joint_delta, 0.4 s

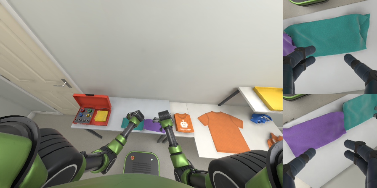R joints -15 -9 103 -17 -98 -57, 423 -121 159, 22 35 -91, 25 88 40, 55, tips 0 -37 145, 12 35 146, -12 36 146. L joints -27 -2 85 -42 -88 -73, 444 124 107, 10 1 -99, 27 96 4, 55, tips 0 37 145, 12 -36 147, -12 -36 147. Torso joints 839. Base. Camera 106 6 1036, 59 5 -81, 8 -100 0

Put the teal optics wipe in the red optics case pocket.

R515519468487528399501t500500500i500500500m500500500 L530579340542489583501t500500500i500500500m500500500 B500500500
